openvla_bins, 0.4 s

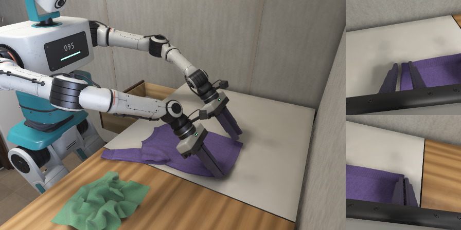R 150 191 847, 61 78 14, -42 46 -78, 4. L 246 75 990, 58 81 10, -49 45 -75, 32. Base. Camera 1417, -1 -86 -51

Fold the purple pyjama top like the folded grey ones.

128 128 128 128 128 128 0 96 94 124 133 123 138 73 128 128 128
